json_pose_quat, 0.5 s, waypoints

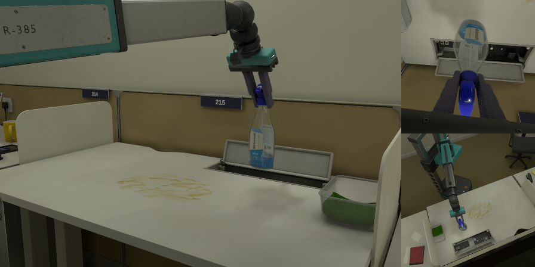R 599 -745 260, 33 -40 -86, 77 64 0, 31. Camera -429 -334 372, 96 -21 -18, -21 -98 0
{"arm": {"position": [0.599, -0.745, 0.260], "rotation": [0.242, 0.410, 0.872, -0.115], "gripper": 0.031}}

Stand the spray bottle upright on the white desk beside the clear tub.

{"arm": {"position": [0.603, -0.742, 0.202], "rotation": [0.242, 0.410, 0.872, -0.113], "gripper": 0.000}}
